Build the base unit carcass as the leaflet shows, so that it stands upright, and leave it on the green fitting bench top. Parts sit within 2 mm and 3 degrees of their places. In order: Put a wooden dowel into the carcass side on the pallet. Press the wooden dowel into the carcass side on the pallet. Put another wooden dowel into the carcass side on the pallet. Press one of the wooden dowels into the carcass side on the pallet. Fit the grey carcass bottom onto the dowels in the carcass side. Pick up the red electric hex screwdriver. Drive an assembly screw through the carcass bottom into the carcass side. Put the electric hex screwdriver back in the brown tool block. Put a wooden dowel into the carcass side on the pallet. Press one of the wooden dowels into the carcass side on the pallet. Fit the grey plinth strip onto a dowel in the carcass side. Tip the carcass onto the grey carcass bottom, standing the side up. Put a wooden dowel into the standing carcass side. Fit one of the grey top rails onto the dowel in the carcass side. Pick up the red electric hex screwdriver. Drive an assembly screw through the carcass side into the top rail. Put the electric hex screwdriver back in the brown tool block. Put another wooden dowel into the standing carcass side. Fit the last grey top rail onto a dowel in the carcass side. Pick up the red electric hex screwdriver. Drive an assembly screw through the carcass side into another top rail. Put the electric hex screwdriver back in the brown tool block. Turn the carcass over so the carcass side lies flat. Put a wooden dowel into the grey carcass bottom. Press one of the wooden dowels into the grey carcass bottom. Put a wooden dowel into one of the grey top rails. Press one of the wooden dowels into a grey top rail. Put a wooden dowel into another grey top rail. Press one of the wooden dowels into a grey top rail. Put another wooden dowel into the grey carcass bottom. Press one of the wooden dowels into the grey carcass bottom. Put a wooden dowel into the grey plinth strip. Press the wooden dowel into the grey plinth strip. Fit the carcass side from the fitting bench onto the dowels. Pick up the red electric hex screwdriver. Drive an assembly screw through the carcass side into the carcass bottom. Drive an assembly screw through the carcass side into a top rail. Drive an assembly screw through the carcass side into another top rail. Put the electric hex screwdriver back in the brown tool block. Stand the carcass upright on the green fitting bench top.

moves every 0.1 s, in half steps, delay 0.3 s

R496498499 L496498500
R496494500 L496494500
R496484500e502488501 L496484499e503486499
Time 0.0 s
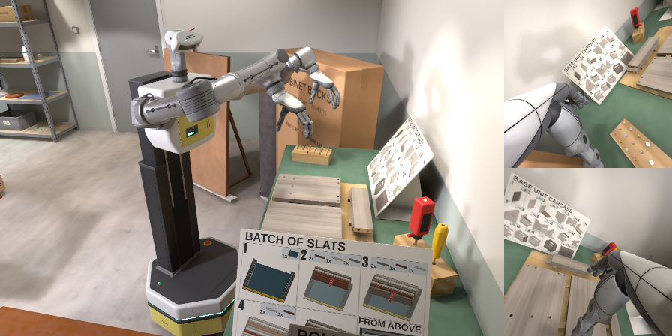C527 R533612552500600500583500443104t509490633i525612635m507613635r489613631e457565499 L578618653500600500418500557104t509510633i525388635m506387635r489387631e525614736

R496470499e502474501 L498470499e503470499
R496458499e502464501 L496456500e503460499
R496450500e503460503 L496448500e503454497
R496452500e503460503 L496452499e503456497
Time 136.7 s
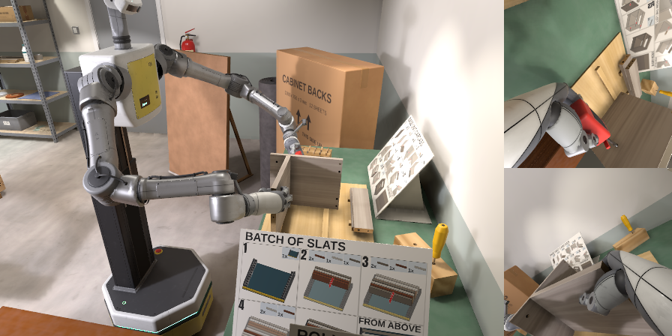C527 R515640495525531592596500474009t517539634i526564635m506564636r489564631e391616471 L540660590479493402461409514035t514475633i528424636m507424635r489433631e476604695

Rt504547471r499492497 Lt497450477i499534487r500505499
Rt504547471 Lt497450477i496532488
Rt504548471 L492494486t497450477i493529490r500498501
Rt504548471 Lt497449477i490525491r500494502
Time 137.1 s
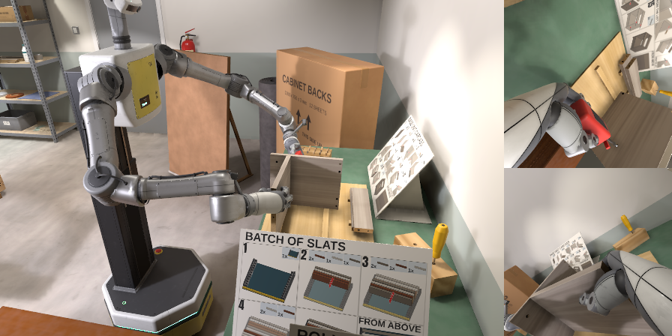C527 R515640495525531592596500474009t517538634i525564635m506564635r489564631e391616471 L540660589479493402462409514035t514475633i529425635m508424635r488436630e476604694

Rt504548471 Lt497450477i493530489
Rt504548471 L492496486t497451477i495532487
Rt504548471 Lt497451477r500502499
Rt504548471r501491497 L492494486t497451477i496534487m500520492
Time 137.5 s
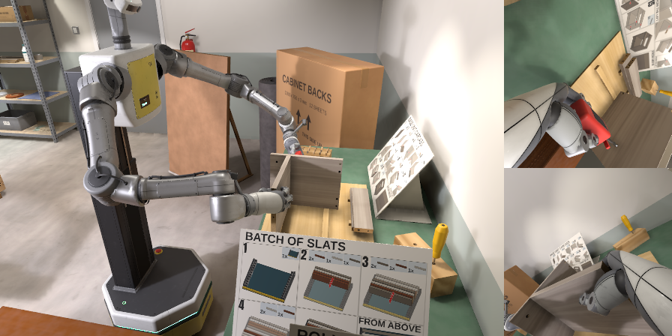C527 R515640495525531592597499474009t517538634i525564635m506564635r488564631e391616471 L540659589479493402462409514035t514475633i527423636m506424635r488432631e476604694

Rt504548471 Lt497451477
Rt504548471 L492496486t497451477r500502499
Rt504548471 L492496486t497451477i498535486
Rt504548471 Lt497451477r501501500
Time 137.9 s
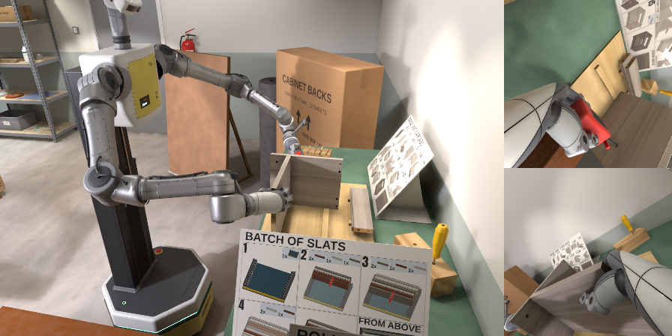C527 R515640495525531592597499474009t517538634i525564635m506564635r489564631e391616471 L540659589479493402462409514035t514475633i523423636m505424635r488434631e476603694

Rt504548471 L492494486t497451477
Rt504548471 Lt497451477i496533487
Rt504548471 L492494486t497451477r500498501
Rt504548471 L492496486t497450477r500496501
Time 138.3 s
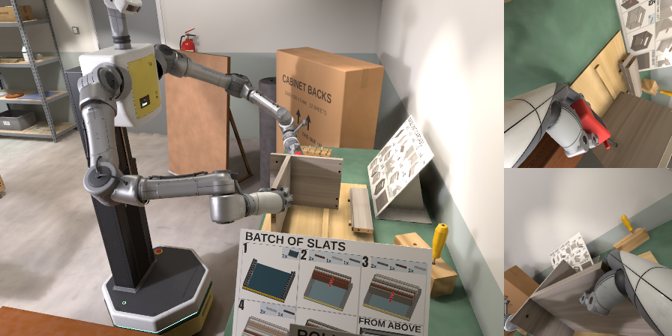C527 R515640495525531592596499474009t517538634i525564635m506564635r489564631e391616471 L540660588479493402462409514035t514475633i527423636m506424635r489435630e477603694

Rt504548471 L492496486t497451477i494532488r500497500
Rt504548471 Lt497451477r500500499
Rt504548471 L493494484t497451477r500506498
Rt503548471i496472486 Lt497451477
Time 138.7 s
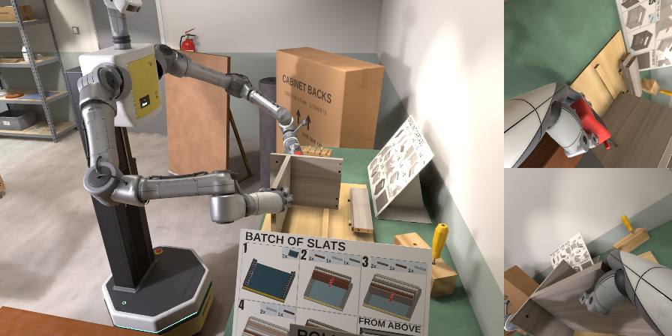C527 R515640495525531592596499474009t517538634i525564635m506564635r489564631e391616471 L540660588479493402462409514035t514475633i529424636m506424635r489432631e477603694

Rt503548471 Lt497451478r500505499
Rt503548471 Lt497451477r500497501
Rt503548471 L492494486t497451478r500494502
Rt503548471 L493496484t497451478
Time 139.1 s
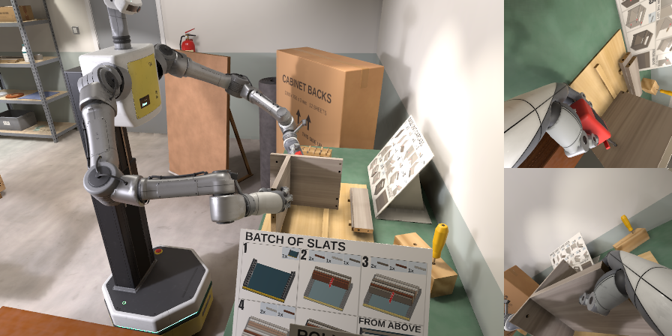C527 R515640495525531592596499474009t517538634i524564635m506564635r489564631e391616471 L540659588479493402462408514035t514475633i530424636m507424635r489437629e477603694

Rt503548471 L493496484t498451478r500501500
Rt503548471 Lt498451478i492532488r500505498
Rt503547471 Lt498451478r500504499
Rt503548471 L493494484t498451478i494533487m500519493r500499500
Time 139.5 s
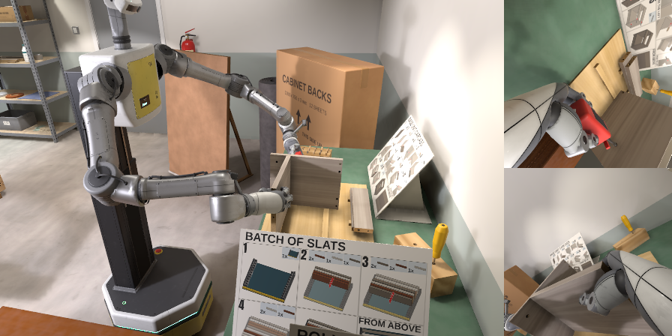C527 R515640495525531592597499474009t517538634i524564635m506564635r489564631e391616471 L540660587479493402462408514035t514475633i530424636m507424635r489432631e477604693

Rt503548471 Lt498451478i497536486m501520493r500496501
Rt503548471 L491494484t498451478
Rt503548471 Lt498451478i493533487m499519493r500502500
Rt503548471 Lt498450478i491532488r500506498
